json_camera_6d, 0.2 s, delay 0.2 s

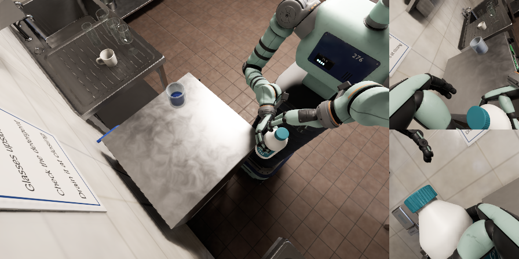R 275 56 697, 46 85 -25, -89 44 -15, 65, tips 12 -11 102, 19 68 105, 4 66 107. L 263 -5 584, 4 39 92, 99 9 -8, 68, tips 13 1 104, 18 -79 106, 3 -80 105. Camera 1891, -4 -39 -92
{"right": {"position": [0.275, 0.056, 0.697], "rotation": [0.022, -0.288, -0.957, -0.886, 0.439, -0.152], "gripper": 0.065, "thumb": [0.012, -0.011, 0.102], "index": [0.019, 0.068, 0.105], "middle": [0.004, 0.066, 0.107]}, "left": {"position": [0.263, -0.005, 0.584], "rotation": [0.115, -0.916, 0.384, 0.993, 0.092, -0.078], "gripper": 0.068, "thumb": [0.013, 0.001, 0.104], "index": [0.018, -0.079, 0.106], "middle": [0.003, -0.080, 0.105]}}

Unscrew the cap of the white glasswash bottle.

{"right": {"position": [0.276, 0.055, 0.697], "rotation": [0.022, -0.287, -0.958, -0.885, 0.439, -0.152], "gripper": 0.050, "thumb": [0.012, -0.002, 0.104], "index": [0.017, 0.044, 0.101], "middle": [0.004, 0.051, 0.103]}, "left": {"position": [0.267, 0.010, 0.614], "rotation": [0.115, -0.921, 0.372, 0.993, 0.096, -0.069], "gripper": 0.056, "thumb": [0.013, -0.007, 0.104], "index": [0.018, -0.075, 0.106], "middle": [0.004, -0.073, 0.105]}}
